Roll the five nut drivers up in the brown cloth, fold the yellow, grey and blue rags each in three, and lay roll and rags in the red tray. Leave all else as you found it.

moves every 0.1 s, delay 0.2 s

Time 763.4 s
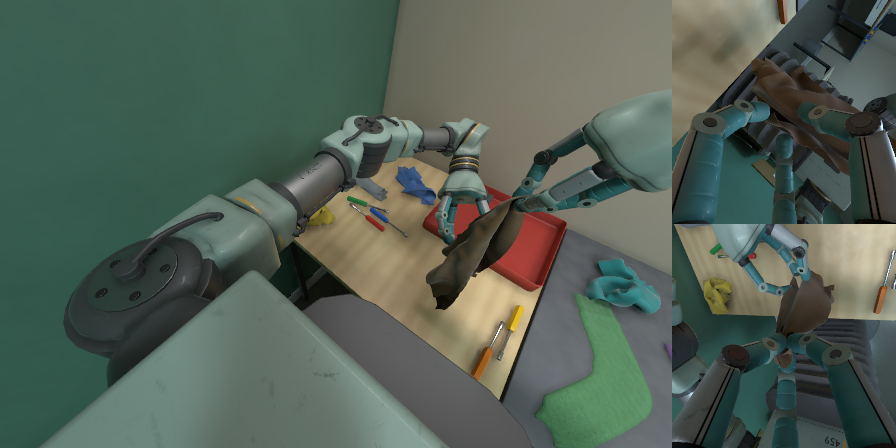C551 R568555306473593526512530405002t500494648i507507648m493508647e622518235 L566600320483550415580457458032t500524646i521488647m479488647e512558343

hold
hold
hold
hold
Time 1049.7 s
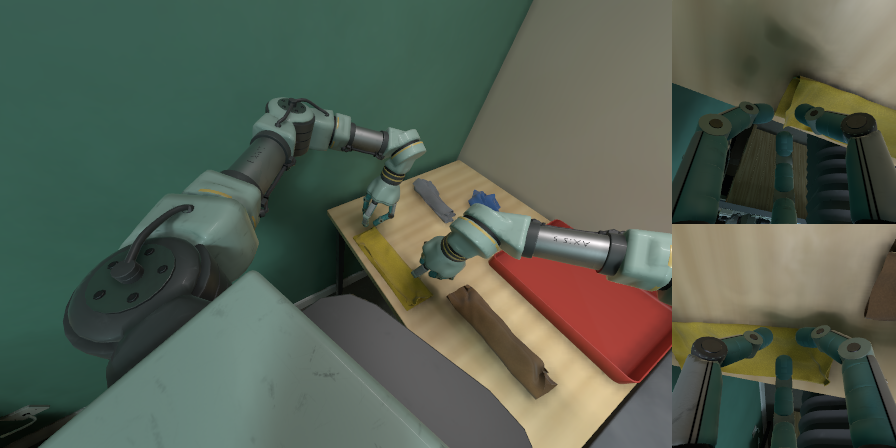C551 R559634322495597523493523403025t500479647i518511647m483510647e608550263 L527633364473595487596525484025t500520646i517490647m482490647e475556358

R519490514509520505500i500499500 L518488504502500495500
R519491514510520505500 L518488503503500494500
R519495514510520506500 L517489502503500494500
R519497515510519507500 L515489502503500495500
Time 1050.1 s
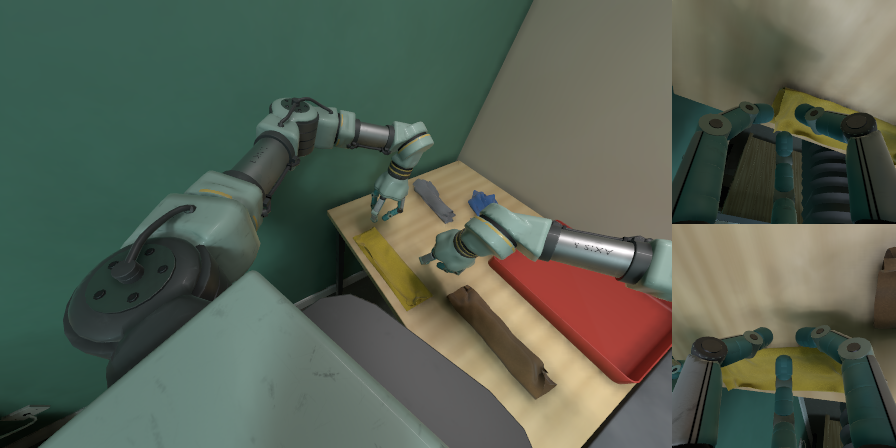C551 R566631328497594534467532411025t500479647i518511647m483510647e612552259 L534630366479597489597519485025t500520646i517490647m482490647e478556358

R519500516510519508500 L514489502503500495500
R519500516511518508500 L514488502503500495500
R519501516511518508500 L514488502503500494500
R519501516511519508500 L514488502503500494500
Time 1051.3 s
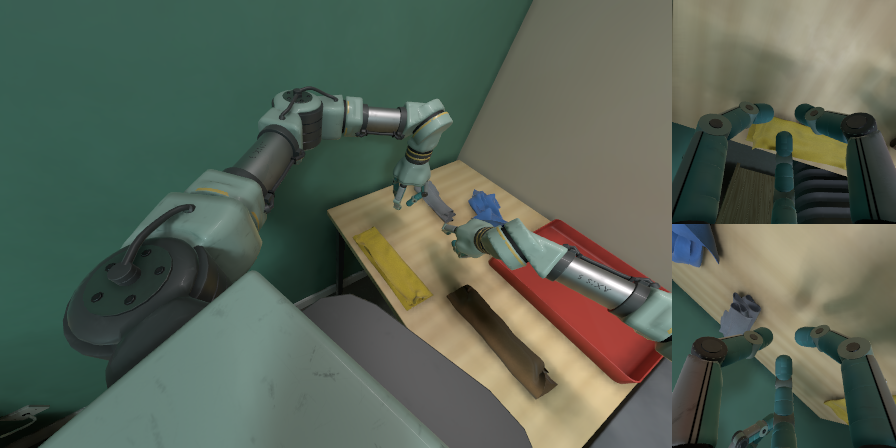C551 R586631346508576565413537467025t500479647i518510647m483510647e617572249 L549619369499600499599501486025t500520646i517490647m482490647e481552357

hold
hold
hold
L503500499500497499500t500507500i506496500m495497500
L507502500501494497500
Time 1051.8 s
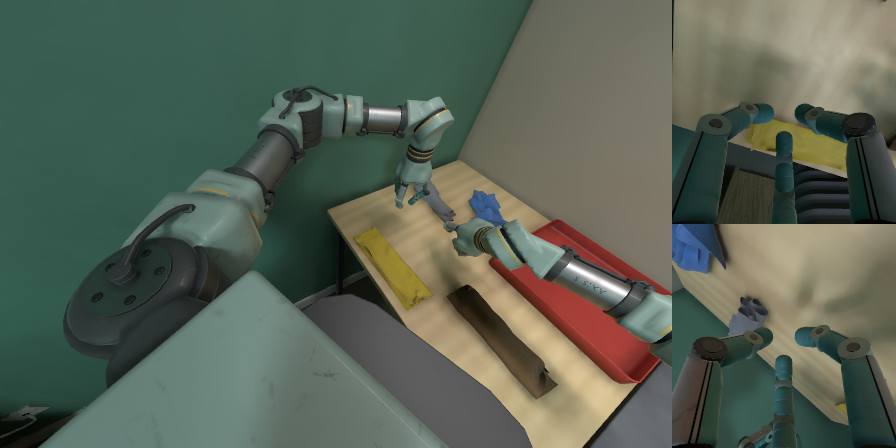C551 R587631348509574567412537471025t500479647i518510647m483510647e617574248 L550618370500600500599500486025t500520646i517490647m482490647e481552357

L514504501501490493500
L519506502502487491500
L523508503502484489500m499499500
L525509503502483489500
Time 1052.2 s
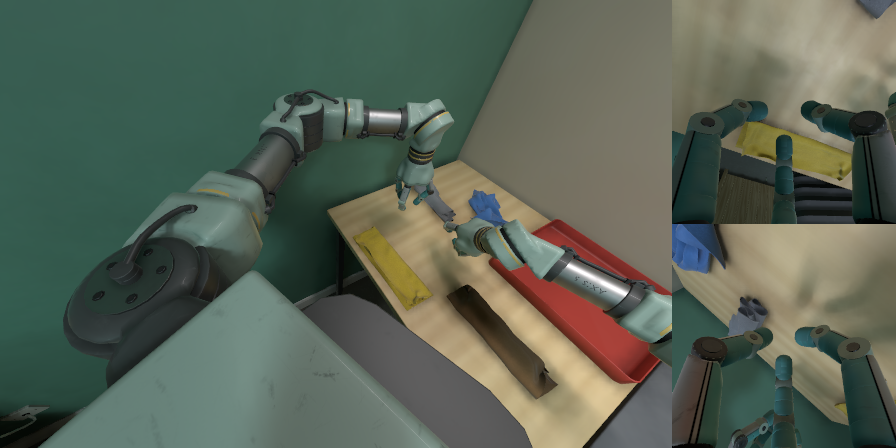C551 R587631348509574567412537471025t500479647i518510647m483510647e617574248 L554619370505600501600495494037t500527646i523487647m477487647e481554357

L525509503502483488500
L525508503503483488500
L524509503503483488500
L525509503502483488500
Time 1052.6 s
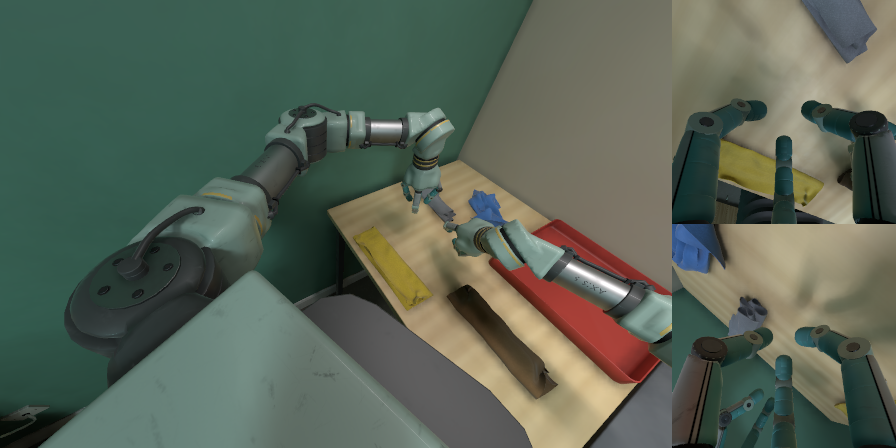C551 R587631348509574567412537471025t500479647i518510647m483510647e617574248 L563623372518598505597482515038t500527646i523486647m477487647e483560356

L525509503502483488500
L525509503502483489500
L524510503503484490500
L522512504502486491500
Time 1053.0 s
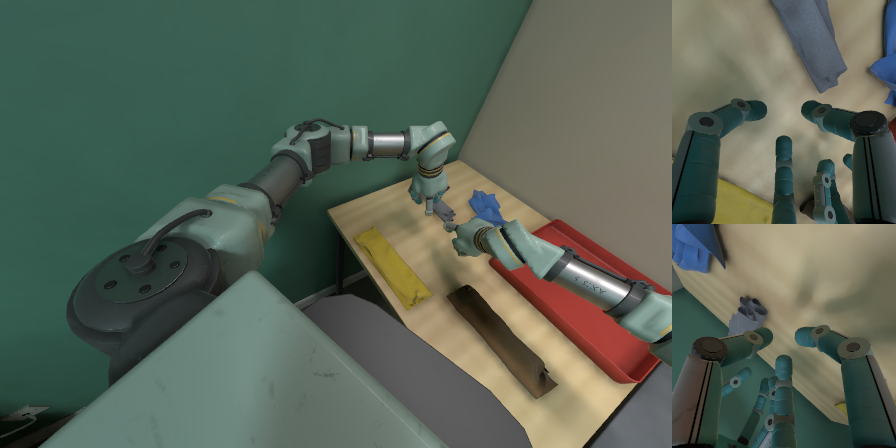C551 R587631348509574567412537471025t500479647i518510647m483510647e617574248 L573627374530595513588467534038t500527646i523486647m477487647e485566355

L518513503502490493500
L514513504501494495500
L510513503501497497500
L508514503
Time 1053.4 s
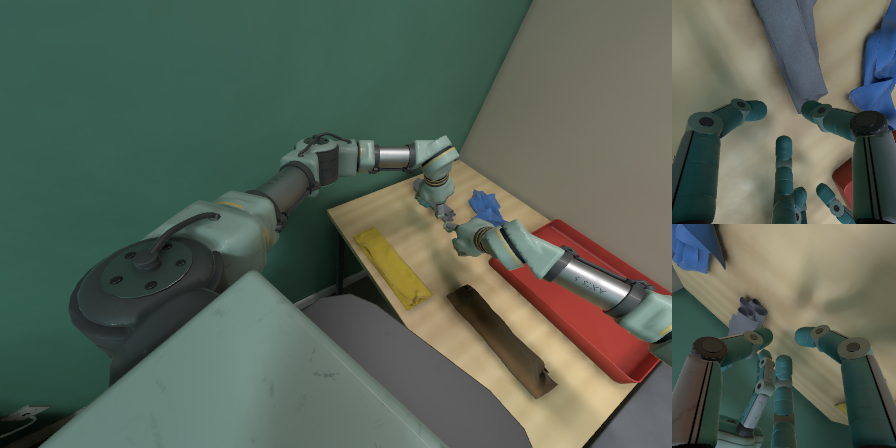C551 R587631348509574567412537471025t500479647i518510647m483510647e617574248 L580632376536591520578458547038t500527646i523486647m477486647e489573353

L507515503
L507514503
L506513503
L505510502
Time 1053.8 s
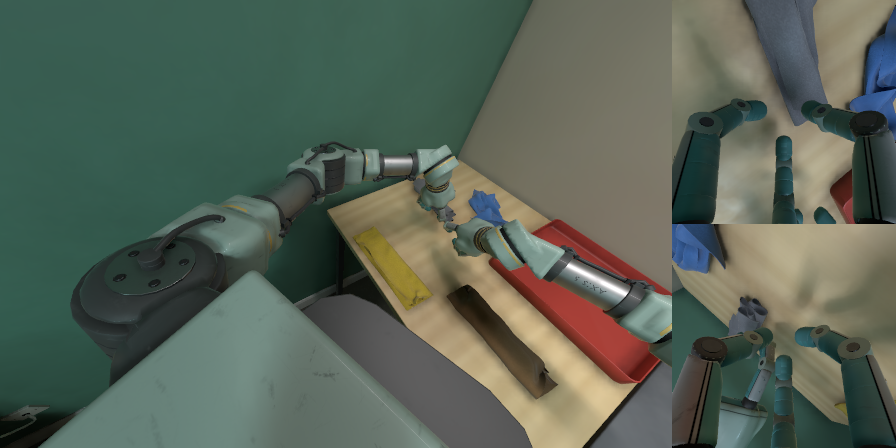C551 R587631348509574567412537471025t500479647i518510647m483510647e617574248 L584637377538590521576457548038t500527646i523486647m477486647e492576350

L503506500
hold
hold
L499498499
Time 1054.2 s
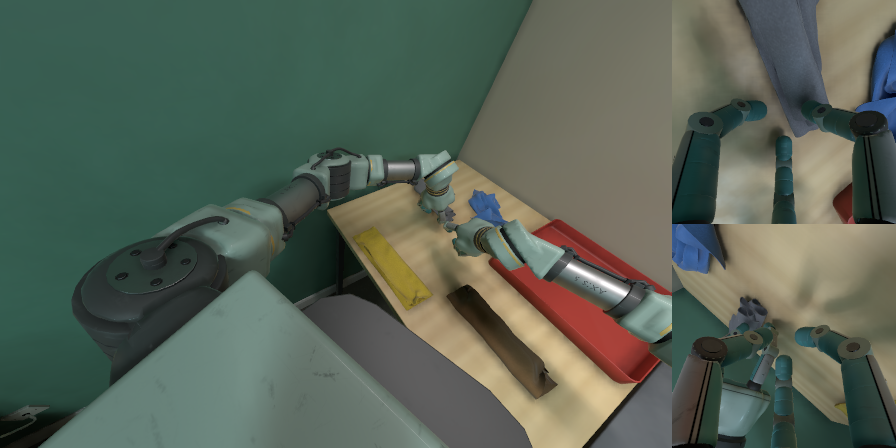C551 R587631348509574567412537471025t500479647i518510647m483510647e616574248 L586641378538590521576457548038t500527646i523486647m477486647e495579348

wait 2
L500500500
L500502501
L501504501
L501504501
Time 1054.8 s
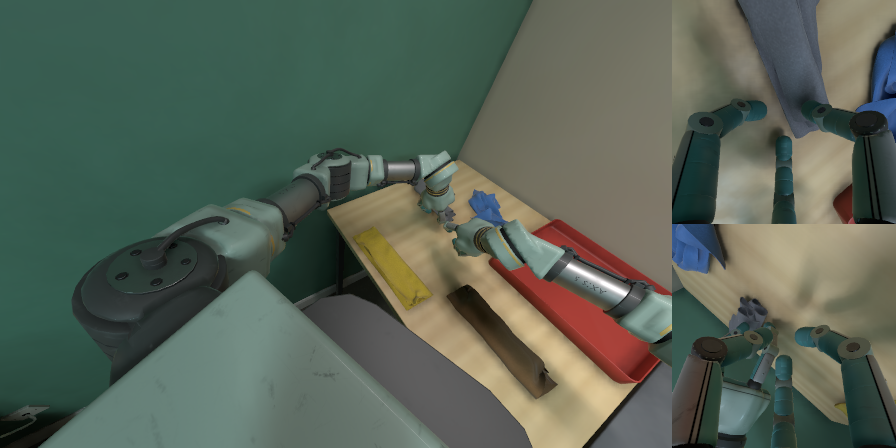C551 R587631348509574567412537471025t500479647i518510647m483510647e617574248 L586641379538590522576457548038t500527646i523486647m477486647e495579348

hold
hold
hold
hold
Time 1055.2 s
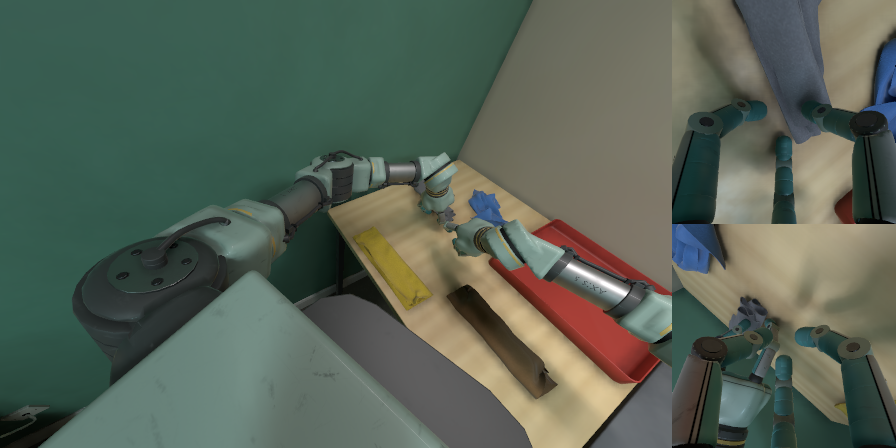C551 R587631348509574567412537471025t500479647i518510647m483510647e617574248 L586643379538590521576457548038t500527646i523486647m477486647e496580347

hold
L498499499
L498499500i501500500
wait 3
L498498498t500497501i497502501m504502500
L498499498t500496500i496502500m505503500
L497499498t500495500
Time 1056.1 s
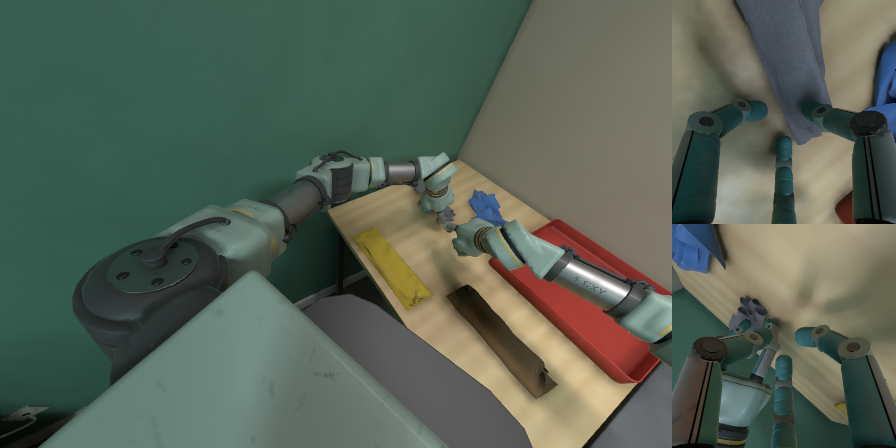C551 R587631348509574567412537471025t500479647i518510647m483510647e617574249 L586643380538590521576457548038t500527646i523487646m477487647e496580348

Lt500494500i495503500m505503500
L498499497t500495500i496502500m505503500
L498499497t500495500i496502500m505503500
L498499497t500495500i495503500m505503500
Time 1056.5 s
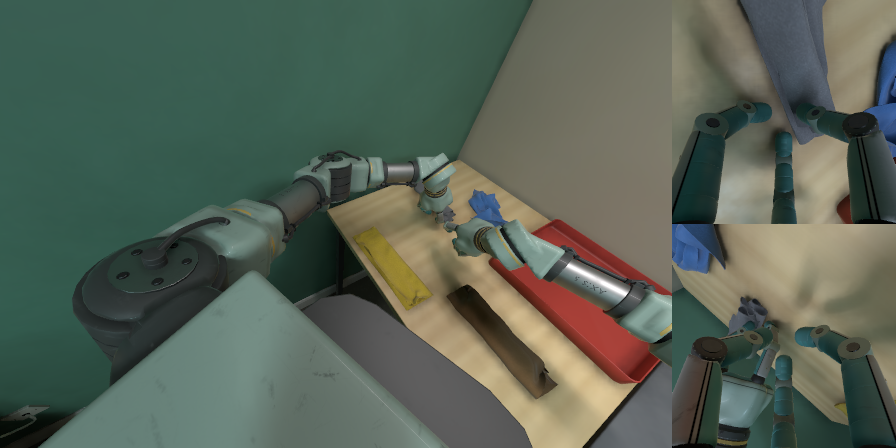C551 R587631348509574567412537471025t500479647i518510647m483510647e617574248 L585643379538590522576457548026t500521647i518490647m482490647e495580348

L498499498t500495500m505503500
L498499498t500495500i495503500m505503500
L498499498t500495500i495503500m505503500
L498499498t500495500i495503500m505503500
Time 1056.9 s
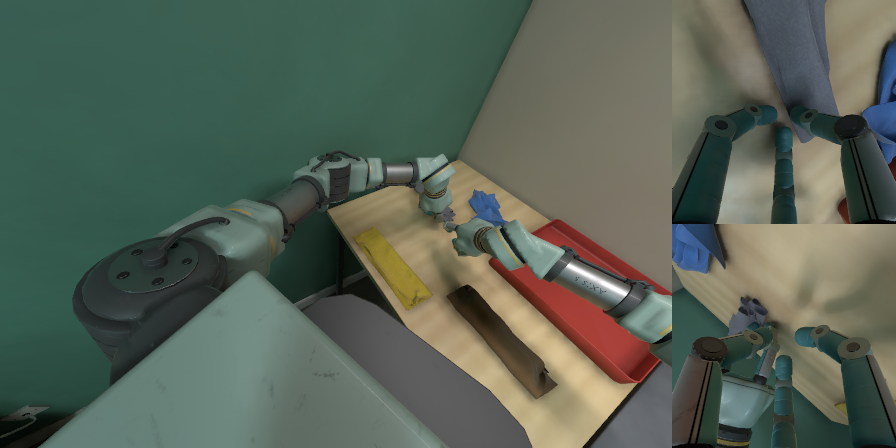C551 R587631348509574567412537471025t500479647i518510647m483510647e617574248 L585644379538590522576457548014t500515647i514492647m488493647e495580348

L498499498t500495500i495503500m505503500
L497499498t500495500i495503500m506503500
Lt500495500i495503499m506503499
L498499498t500494500i494503499m506504499
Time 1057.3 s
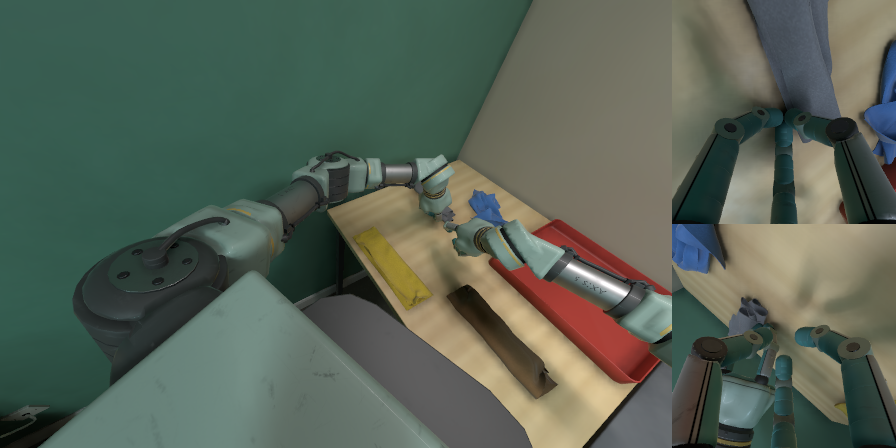C551 R587631348509574567412537471025t500479647i518510647m483510647e617574248 L585644379538590522576457548002t500509647i508495647m493496648e494580348

Lt500493499i493503499
Lt500492499i493504499
Lt500492496i492504496m509505495
Lt500488494i487507492m514508492
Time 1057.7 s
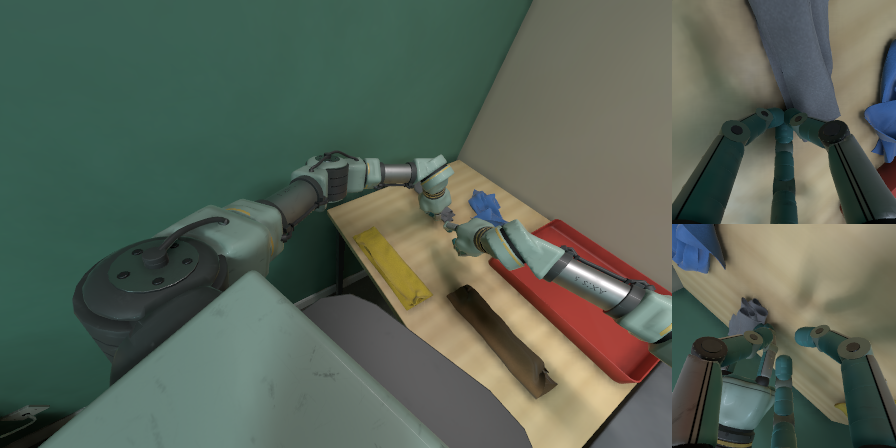C551 R587631348509574567412537471025t500479647i518510647m483510647e617574249 L584644378538590522576456548000t500508649i507497649m494497649e494580348

Lt500484491i482510488m519511488
Lm519511488
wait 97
L499497499
L498494499t500491494i488507492m512507491
L499491499t500503497i501499496m499499496
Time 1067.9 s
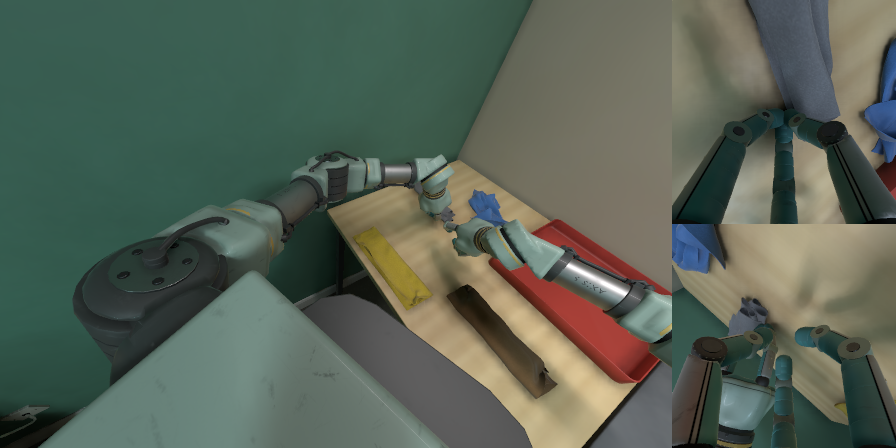C551 R587631348509574567412537471025t500479647i518510647m483510647e617574249 L584644378538590521576456548000t500506649i506497649m495497649e494580349

L500490500500500501500t500513498i511494497m489494497
L503490502499500502500t500514499i512493498m488493498
L505491504499500503500t500511500m489494500
L507491506498500503500
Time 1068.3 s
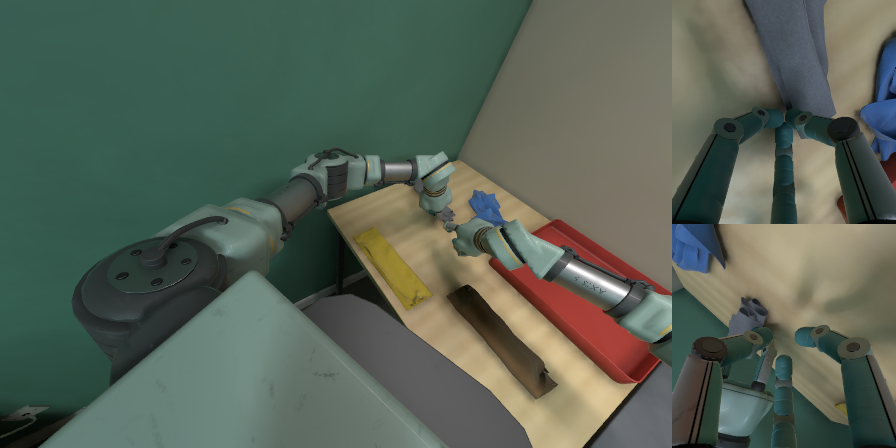C551 R587631348509574567412537471025t500479647i518510647m483510647e617574248 L584641378537590521576457548008t500513646i510494646m490494646e494579349

L507492506498500503500i502499501
L507493506498500503500
L508495505
L508499504
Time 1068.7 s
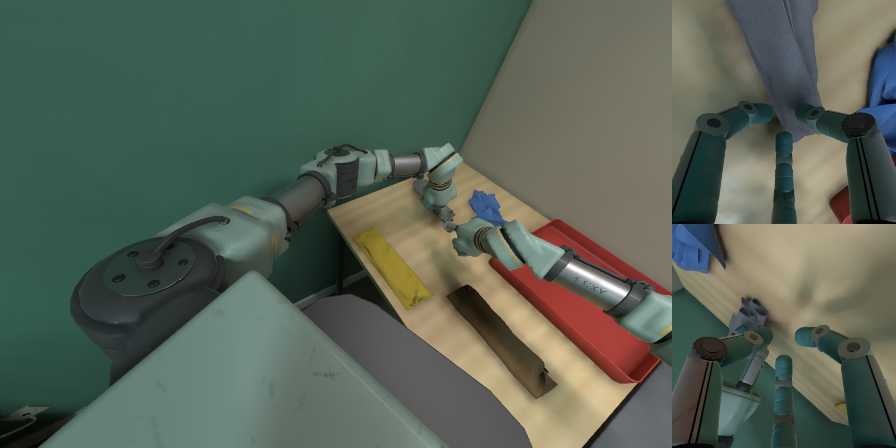C551 R587631348509574567412537471025t500479647i518510647m483510647e617574248 L587639381534592519578461549026t500521646i518490646m482490647e499576347

L507502503
L505503502
L503504501
L501505499
